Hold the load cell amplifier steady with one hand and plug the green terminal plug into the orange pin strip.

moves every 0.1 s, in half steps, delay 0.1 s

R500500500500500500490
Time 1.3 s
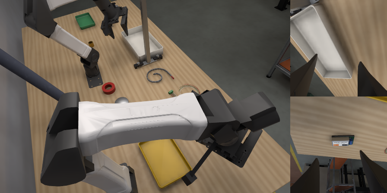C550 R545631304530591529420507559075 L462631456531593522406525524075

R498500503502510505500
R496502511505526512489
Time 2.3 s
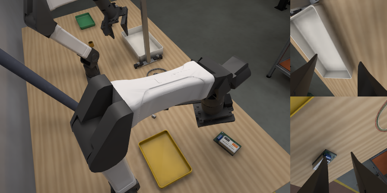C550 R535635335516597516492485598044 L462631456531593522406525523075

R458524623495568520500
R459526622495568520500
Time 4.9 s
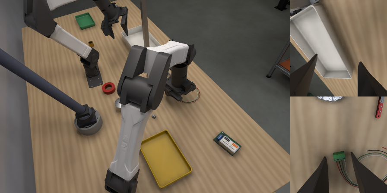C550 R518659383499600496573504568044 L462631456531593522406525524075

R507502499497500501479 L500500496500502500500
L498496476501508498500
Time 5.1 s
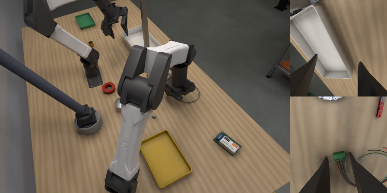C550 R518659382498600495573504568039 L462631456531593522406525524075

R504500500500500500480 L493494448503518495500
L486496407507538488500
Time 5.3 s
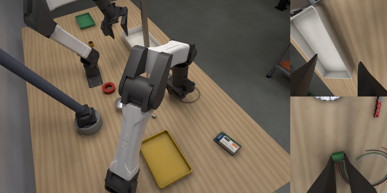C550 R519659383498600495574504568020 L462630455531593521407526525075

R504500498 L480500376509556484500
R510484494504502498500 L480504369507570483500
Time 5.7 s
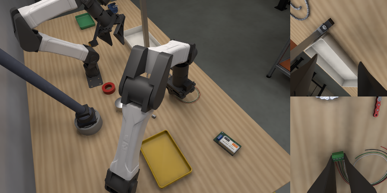C550 R519658383498600496574504567019 L460629435546588513423532555075

R573426461523450483500 L510498400505582491500
R591430441519428479500 L526494405508582491500
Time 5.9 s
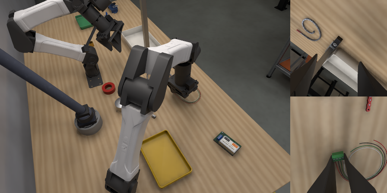C550 R523654381501600500571499570019 L459630424552586501442534574075

R596442428512416475500 L537490397508582486500
R595460418503408474500 L550486388507578483500
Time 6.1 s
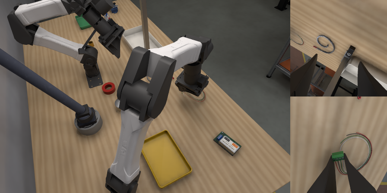C550 R531647376507599508554489583019 L461629415553584488464534587075

R595468413498408476500 L563484384507572479500
R597476410492406477500 L585484387509566473500
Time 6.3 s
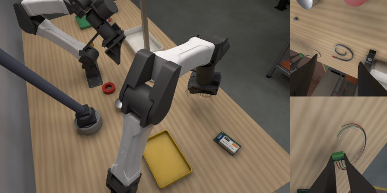C550 R540644369512599512526485595019 L466628405552582476490534594075

R596480407488408477500 L602484397509560468500
R592492403482410483500 L612490403512554467500
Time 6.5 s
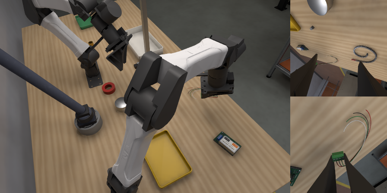C550 R549642360515598514495487599019 L473627394553578466514531594075

R585504399477414492500 L618498406514552467500
R577516396477424501500 L615506406513550468500
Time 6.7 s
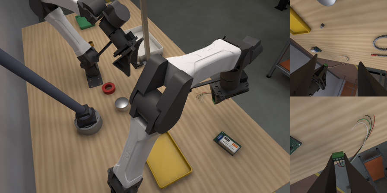C550 R557640351518597514466493594019 L483625385554574459533526591075

R565524392477436508500 L617516407514548471500
R547530393481468517500 L612538412515540478500
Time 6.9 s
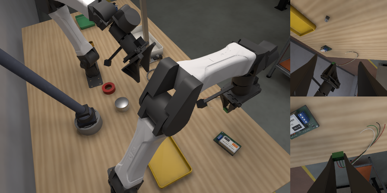C550 R565641342516598510443501582019 L494626376555570454550517585075

R528536401487498523500 L609556417516534488500
R507534423492512518500 L605566424514526496500
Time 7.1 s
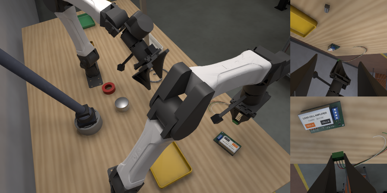C550 R570644332510599505432504573019 L505628368554568450562509578075

R495530449495510513500 L610566424511522501500
R492518473 L613556422507518499500
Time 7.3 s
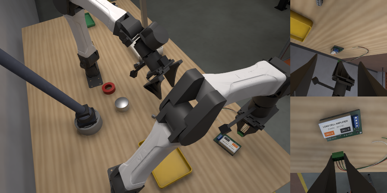C550 R571647324504600501435501576019 L515634361551569448569504573075

R497510489500502504500 L615546418504516498500
L613538426500510496500
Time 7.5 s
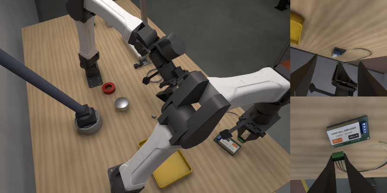C550 R570649321501600500436501577019 L526639353548570447573502568075

L599534430499508497500
L580530449500506500500
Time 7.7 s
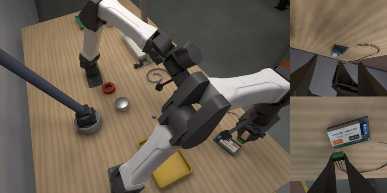C550 R570649320501600500437500577019 L537641346548569445575500566075

L555524467500504500500
L526518478
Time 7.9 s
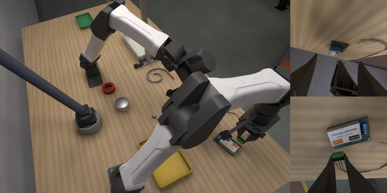C550 R570649321501600500437500577019 L546643341548568444576500565075

L509510492
hold
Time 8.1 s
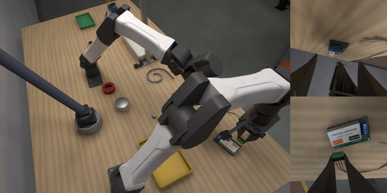C550 R570649320501600500437500577019 L549645338547568444577500564075

hold
L506514490501504498500
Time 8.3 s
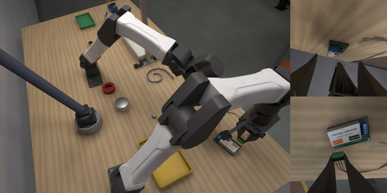C550 R570649320501600500437500577019 L549645338547568444577500564075

L512524484
R498504499 L519534479501504498500
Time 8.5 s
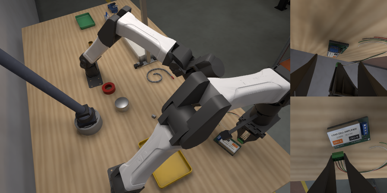C550 R570649321501600500436500577019 L550646337547568444577499563075

L520538472501504498500
L523538467
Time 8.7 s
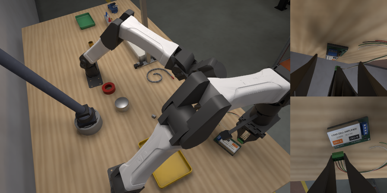C550 R570649320501600500437500577019 L552649336547568444578498563075

L523536467
L518530471
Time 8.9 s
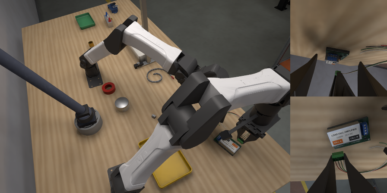C550 R570649320501600500437500577019 L554653333547568443578498562075

L512524479
L508518486
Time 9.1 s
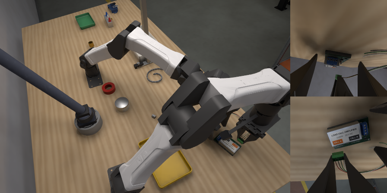C550 R570649320501600500437500577019 L556655330547567443578498562075

L506516490
hold
